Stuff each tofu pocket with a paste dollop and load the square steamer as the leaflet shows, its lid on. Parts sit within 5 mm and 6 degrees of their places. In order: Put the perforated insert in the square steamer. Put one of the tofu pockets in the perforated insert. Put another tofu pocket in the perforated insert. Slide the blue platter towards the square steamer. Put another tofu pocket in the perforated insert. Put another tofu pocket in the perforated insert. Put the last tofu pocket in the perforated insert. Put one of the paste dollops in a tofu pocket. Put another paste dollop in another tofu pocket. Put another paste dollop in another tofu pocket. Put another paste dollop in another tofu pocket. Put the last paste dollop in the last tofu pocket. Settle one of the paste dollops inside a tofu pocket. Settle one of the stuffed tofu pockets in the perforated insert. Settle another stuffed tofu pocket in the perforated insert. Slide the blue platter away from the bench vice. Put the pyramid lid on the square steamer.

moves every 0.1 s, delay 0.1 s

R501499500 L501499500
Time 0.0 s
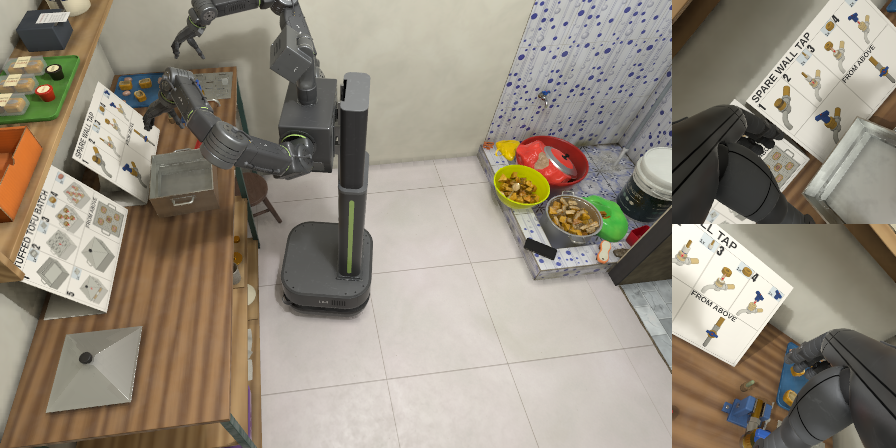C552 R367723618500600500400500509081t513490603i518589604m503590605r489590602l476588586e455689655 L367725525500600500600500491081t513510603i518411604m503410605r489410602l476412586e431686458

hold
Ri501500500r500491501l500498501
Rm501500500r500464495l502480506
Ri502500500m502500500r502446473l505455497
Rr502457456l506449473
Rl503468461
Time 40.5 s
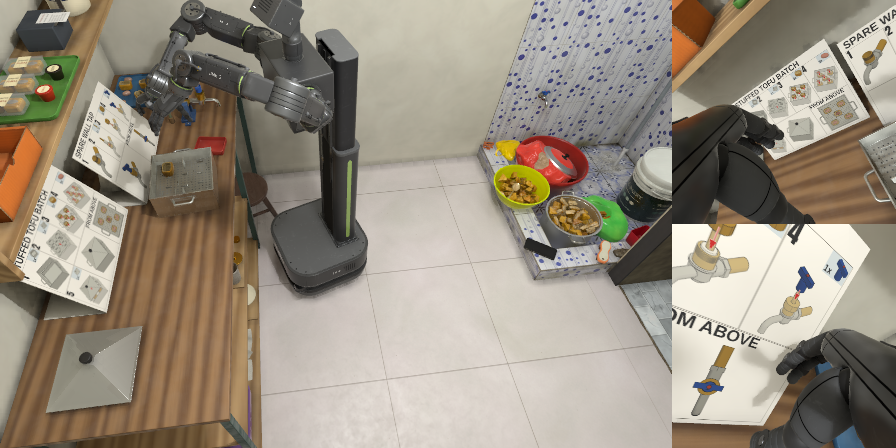C552 R315777606495600502409494542054t512506605i520573606m505573606r492534555l482533550e372706657 L383705503500600500591500542081t513510603i518411604m503410605r489410602l476412586e472665477

R484509570500520499500e513512527
R486510571500520499500
R487512571500520499500
R488513571499520499500
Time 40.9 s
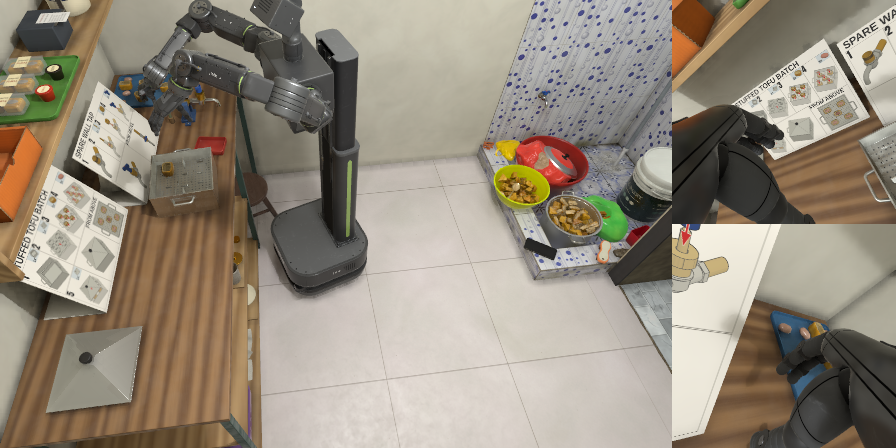C552 R310780629497600502421496562054t512506605i520573606m505573606r492534555l482533550e376710667 L383705503500600500591500542081t513510603i518411604m503410605r489410602l476412586e472665477

R490514571499520500500
R491514571500520500500e509508513
R492515570500520500500e505508508
R492515570500519500500e503507505
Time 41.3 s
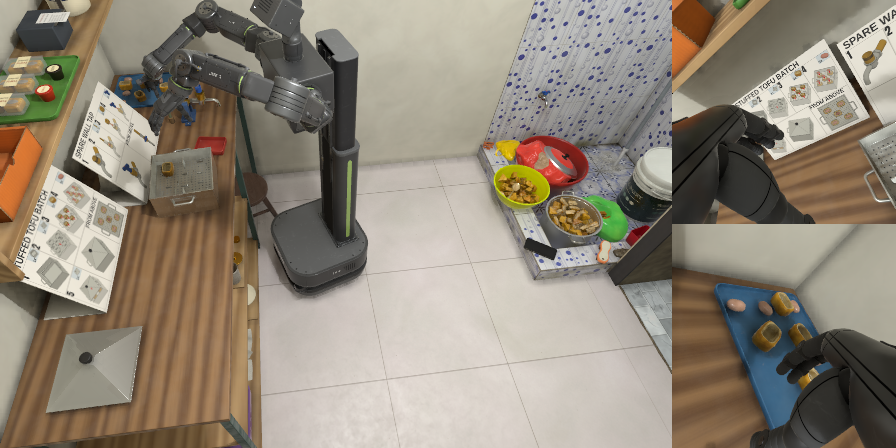C552 R306785653499600502437498578054t512506605i520573606m505573606r492534555l482533550e381714673 L383705503500600500591500542081t513510603i518411604m503410605r489410602l476412586e472665477

R493516570499519500500
R493517569499519500500
R494517566499519500500
R495515561500517500500
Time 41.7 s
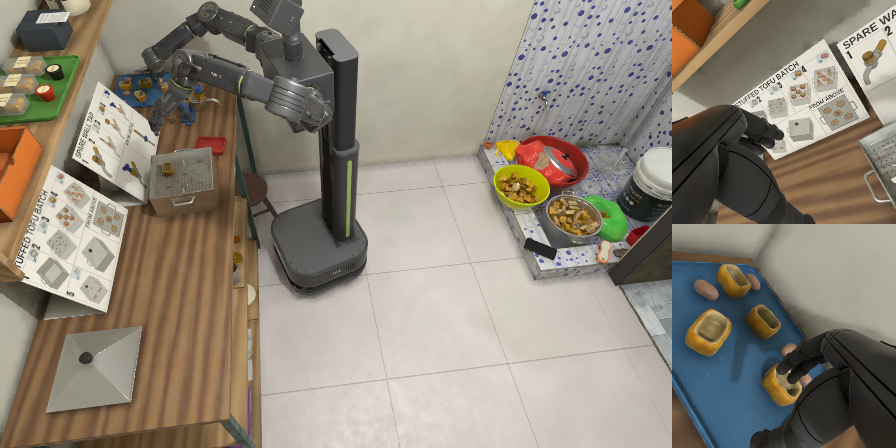C552 R303791676500600500456500590054t512506605i520573606m505573606r492534555l482533550e382717675 L383705503500600500591500542081t513510603i518411604m503410605r489410602l476412586e472665477

R497512549500514500500
R498508536500510500500
R499505521
R500501509501503501500
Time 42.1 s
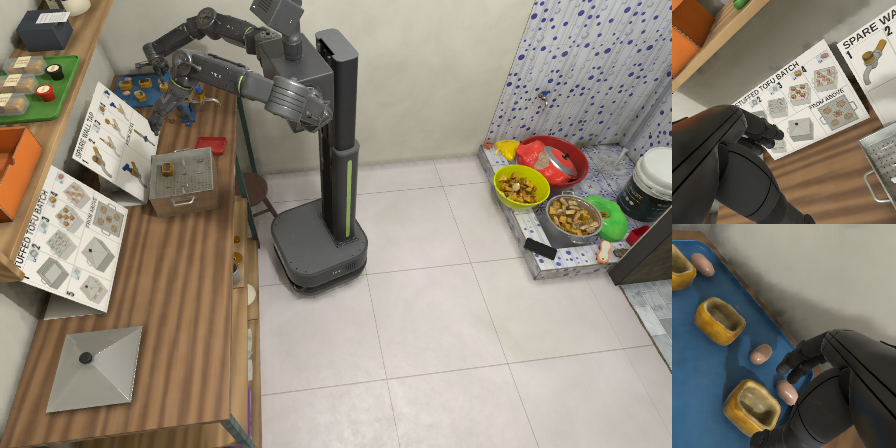C552 R302795693501600499471501596054t512506605i520573606m505573606r492534555l482533550e380721673 L383705503500600500591500542081t513510603i518411604m503410605r489410602l476412586e472665477

R501500502501501501500
hold
R501499499
hold
R501502499
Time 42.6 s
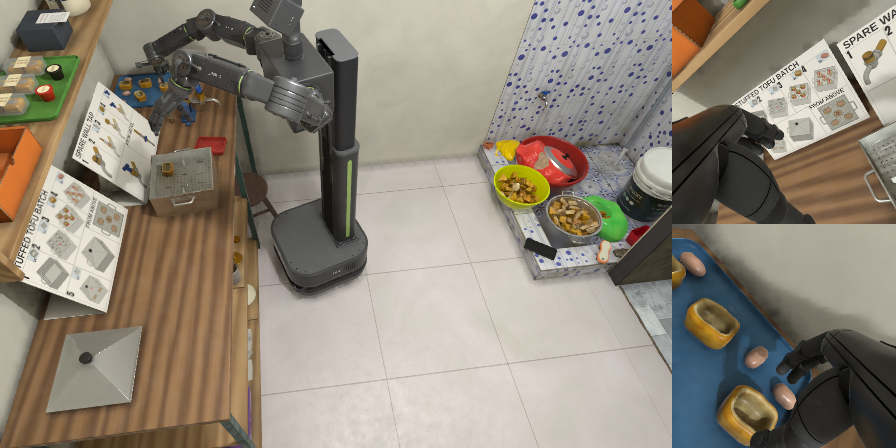C552 R302796694500600500472500596054t512506605i520573606m505573606r492534555l482533550e379722672 L383705503500600500591500542081t513510603i518411604m503410605r489410602l476412586e472665477

R502509499
R502517499500501500500
R502523499
R502524499
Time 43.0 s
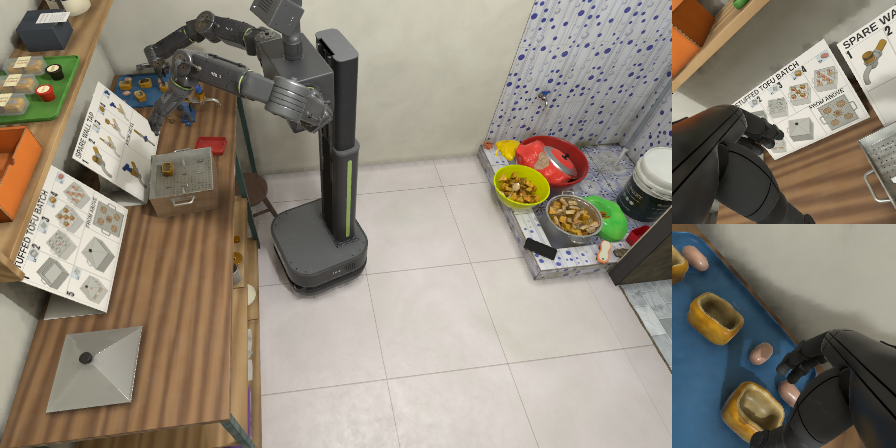C552 R302800694500600500473500596054t512506605i520573606m505573606r492534555l482533550e379724671 L383705503500600500591500542081t513510603i518411604m503410605r489410602l476412586e472665477

R502521499
R502514499
R502507500
hold
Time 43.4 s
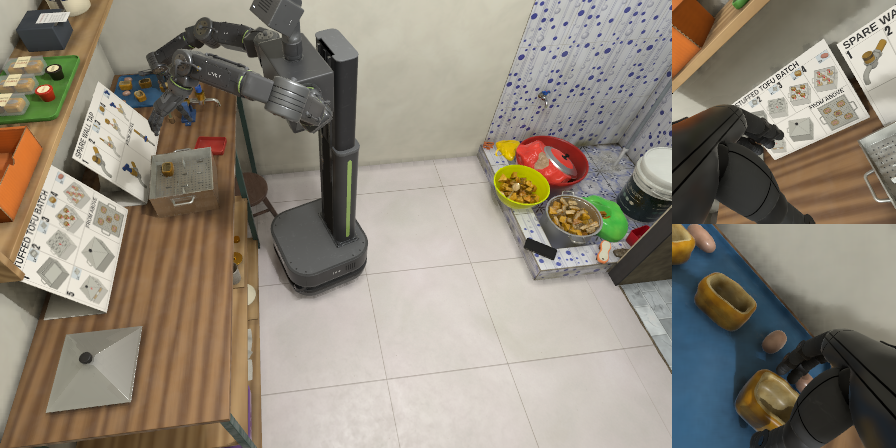C552 R302807694500600500473500596054t512506605i520573606m505573606r492534555l482533550e377728668 L383705503500600500591500542081t513510603i518411604m503410605r489410602l476412586e472665477

hold
Rt500505500i500498500m500495500
hold
Ri500498500m500495500
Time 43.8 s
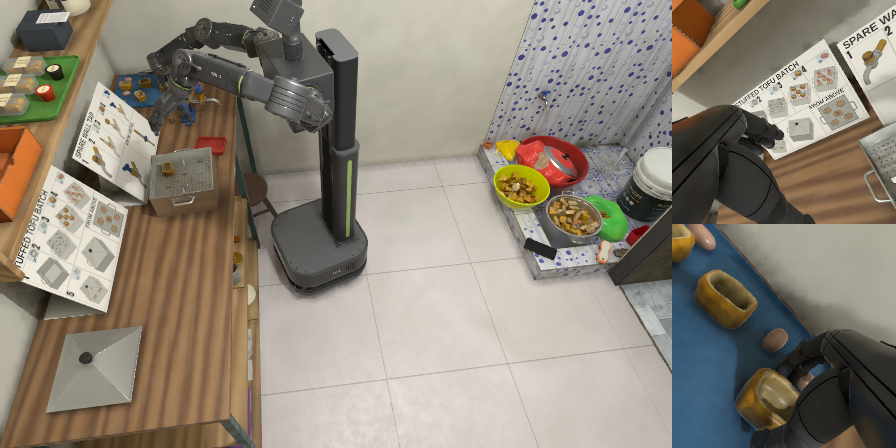C552 R302807694500600500473500596050t512508605i520572606m505570606r492534555l482533550e377729668 L383705503500600500591500542081t513510603i518411604m503410605r489410602l476412586e472665477

Rt500504500i500498500m500495500
Rt500504500i500497500m500494500
Rt500504500m500494500
Rt500499500i500496500m500499500
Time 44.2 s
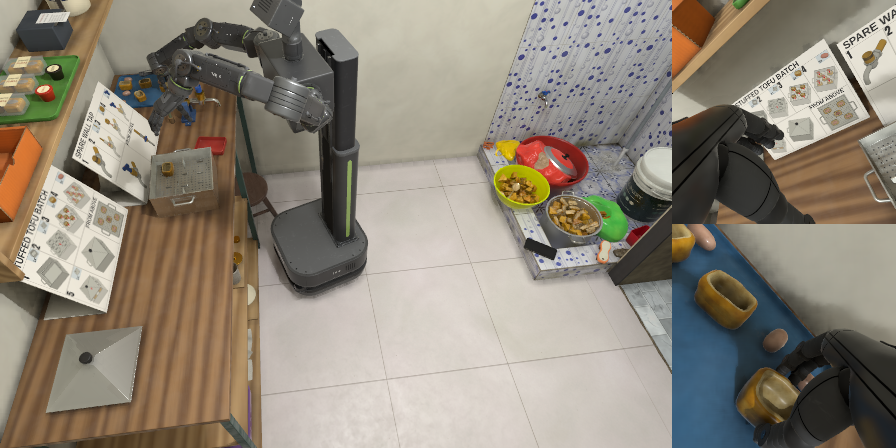C552 R302807694500600500473500596042t512512605i520569606m505565606r492534555l482533550e377729668 L383705503500600500591500542081t513510603i518411604m503410605r489410602l476412586e472665477

Ri500495500
Ri500495499
Ri500494500
Ri500496500
